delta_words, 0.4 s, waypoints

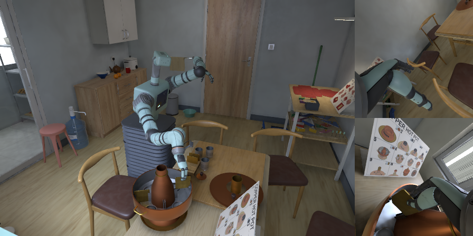R 19 701 837, 0 100 -7, 19 -7 -98, 0, tips 13 34 104, 17 45 105, 3 45 105. L 261 530 1947, 0 100 0, -88 0 47, 81, tips 13 10 103, 18 -89 104, 3 -90 105. Base. Camera 1658, -1 42 91, 100 1 0

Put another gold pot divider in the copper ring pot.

R left 1 down 41t502513495i500492496m500495498 L right 0 B500500500
